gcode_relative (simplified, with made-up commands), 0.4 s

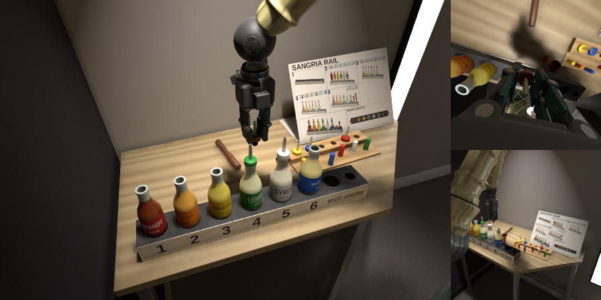R 656 -78 234, 0 -1 -100, -28 -96 1, 28. Camera 208 276 623, 68 -40 -61, -55 -84 -6

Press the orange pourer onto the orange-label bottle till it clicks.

G91 G1 X-4.8 Y90.3 Z18.9 A0.4 B0.1 C-0.6 S0.0
